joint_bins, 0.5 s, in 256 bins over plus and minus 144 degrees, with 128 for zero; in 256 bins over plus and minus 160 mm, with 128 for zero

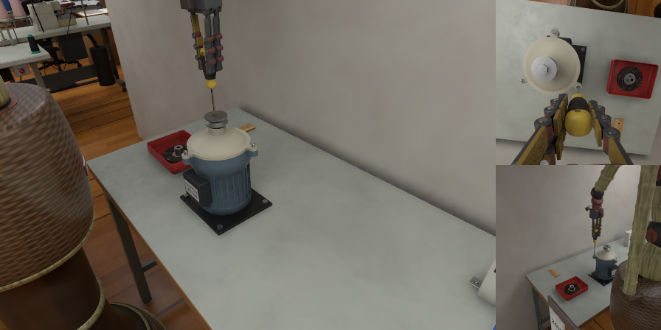R joints -1 8 30 101 0 41 158, 540 7 368, 0 0 -100, -38 92 0, 31. Torso joints 384. Base. Camera 278 -806 623, 33 76 -55, 90 -43 -5

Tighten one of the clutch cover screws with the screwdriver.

128 127 127 128 128 129 87 0 128 128 128 128
